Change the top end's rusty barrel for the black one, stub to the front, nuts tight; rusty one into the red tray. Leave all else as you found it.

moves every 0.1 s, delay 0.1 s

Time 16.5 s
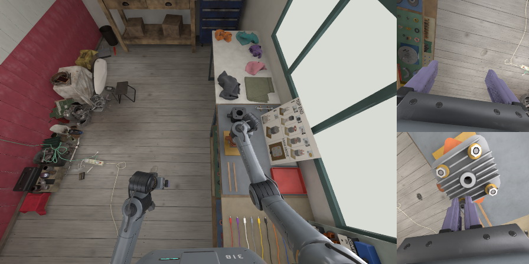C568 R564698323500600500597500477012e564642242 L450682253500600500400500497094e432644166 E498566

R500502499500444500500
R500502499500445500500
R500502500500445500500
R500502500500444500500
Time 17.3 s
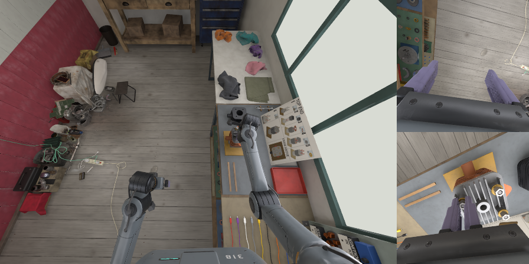C568 R564698323500600499513500599012e564646234 L450682253500600500400500497094e432644166 E498566

R501502500500444500500
R501502500500444500500
R501502501500445500500
R501502501500445500500
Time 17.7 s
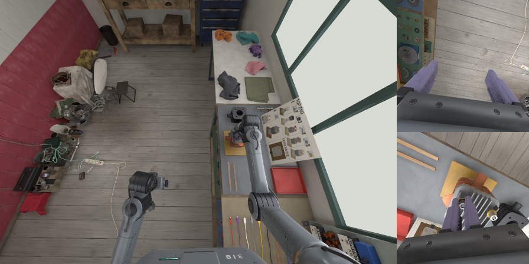C568 R564698323500600500435500576012e563646232 L450682253500600500400500497094e432644166 E498566

R500502501500444500500
R500502501500444500500
R500502501500444500500e499496508
R500502501500444500500
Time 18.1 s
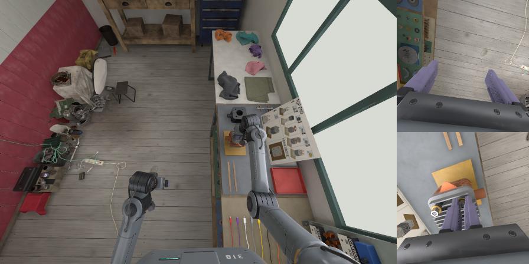C568 R564697323500600500400500503012e562646233 L450682253500600500400500497094e432644166 E498566

R500502501500445500500
R500502501500445500500
R500502501500444500500
R500502501500444500500
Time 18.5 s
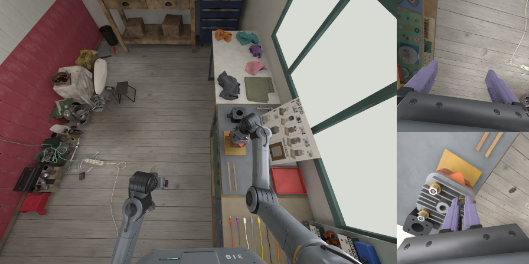C568 R564698323500600500430500428012e561644237 L450683253500600500400500497094e432644166 E498566

R499502501500445500500
R499502500500445500500
R499502500500444500500e503497507
R499502500500444500500e502500502
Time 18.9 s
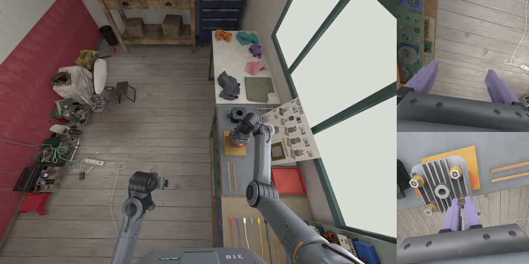C568 R564698323500600500506500400012e562642242 L450683253500600500400500497094e432644166 E498566

R499502500500444500500e502501499
R499502500500448500510e502500499
R499502500500465501500
R500502500500483501500
